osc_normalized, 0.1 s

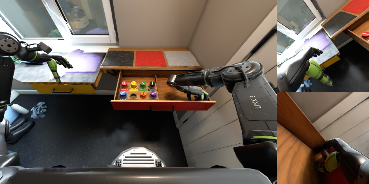R 451 -393 35, -36 -44 -82, -9 -86 50, 56, tips 15 12 124, 24 82 126, 6 82 126, -10 40 66, -21 39 60. L 480 383 239, 0 0 -100, -100 0 0, 96, tips 15 12 123, 21 -106 124, 4 -106 125, -13 -107 122, -28 -104 102. Base. Head 0 50. Camera 99 1 543, 64 0 -77, 0 -100 0

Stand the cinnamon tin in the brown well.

[0.006, 0.010, 0.002, 0.013, 0.000, 0.000, -0.17, 0.000, 0.000, 0.000, 0.000, 0.000, 0.000, 0.000, 0.000, 0.000, 0.000, 0.000, 0.000, 0.000, 0.000, 0.000, 0.000, 0.000, 0.000, 0.000, 0.000, 0.000, -1.00, 0.000, 0.000, 0.000, 0.000, 0.000, 0.000, 0.000, 0.000, 0.000, 0.000, 0.000, 0.000, 0.000, 0.000, 0.000, 0.000, 0.000, 0.000, 0.000, 0.000]
